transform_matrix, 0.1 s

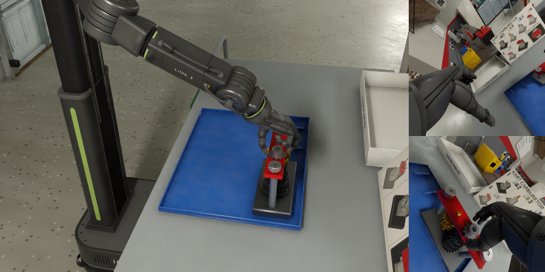R 595 -444 157, 0 0 -100, 92 39 0, 41, tips 12 12 104, 21 66 105, 5 67 105, -8 35 53, -18 33 49. L 500 -102 486, 0 0 -100, -100 0 0, 81, tips 13 10 103, 18 -89 104, 3 -90 105, -11 -90 102, -24 -88 86. Base. Camera 644 -1302 797, -20 79 -58, 98 22 -4
right matrix: -0.389 0.921 0.004 0.595 0.921 0.389 -0.001 -0.444 -0.002 0.003 -1.000 0.157; gripper: 0.041; thumb: 0.012 0.012 0.104; index: 0.021 0.066 0.105; middle: 0.005 0.067 0.105; ring: -0.008 0.035 0.053; little: -0.018 0.033 0.049
left matrix: 0.000 -1.000 -0.002 0.500 -1.000 0.000 0.002 -0.102 -0.002 0.002 -1.000 0.486; gripper: 0.081; thumb: 0.013 0.010 0.103; index: 0.018 -0.089 0.104; middle: 0.003 -0.090 0.105; ring: -0.011 -0.090 0.102; little: -0.024 -0.088 0.086
base: 0.000 0.000 0.000

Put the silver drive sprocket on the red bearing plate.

right matrix: -0.357 0.934 0.003 0.593 0.934 0.357 0.000 -0.450 -0.001 0.003 -1.000 0.182; index: 0.020 0.066 0.105; ring: -0.008 0.035 0.055; little: -0.018 0.033 0.050
left matrix: 0.000 -1.000 -0.003 0.500 -1.000 0.000 0.001 -0.102 -0.001 0.003 -1.000 0.486
